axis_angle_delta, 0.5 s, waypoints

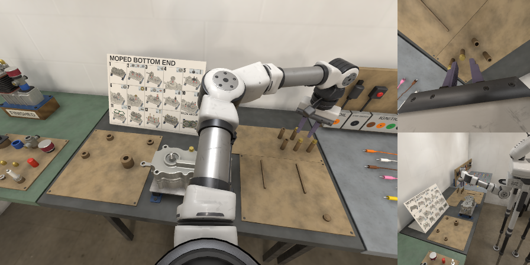R 756 -316 928, 0 0 -100, 52 86 0, 27. Base. Camera 251 10 1389, 70 8 -71, 12 -99 0

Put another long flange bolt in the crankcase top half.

position: -0.3 -0.2 -2.9
